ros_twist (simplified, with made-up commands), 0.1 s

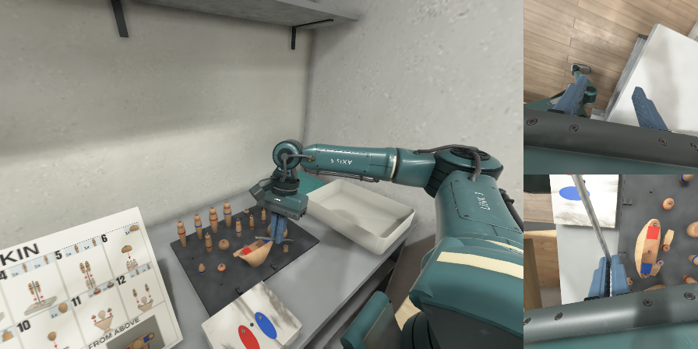R 389 -351 152, -6 19 -98, 96 27 -1, 5. L 182 511 170, 1 0 -100, 99 10 1, 66. Base. Head -40 26. Camera 100 -59 524, 69 -58 -44, -64 -77 0

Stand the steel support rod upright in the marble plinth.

right_twist: {linear: {x: -0.030, y: 0.049, z: 0.104}, angular: {x: 0.62, y: 0.21, z: 0.32}}
right_gripper: {position: 0.000}
left_twist: {linear: {x: 0.000, y: 0.000, z: 0.000}, angular: {x: 0.00, y: 0.00, z: 0.00}}
left_gripper: {position: 0.066}
cmd_vel: {linear: {x: 0.000, y: 0.000}, angular: {z: 0.00}}
head: {pan: 0.00, tilt: 0.00}
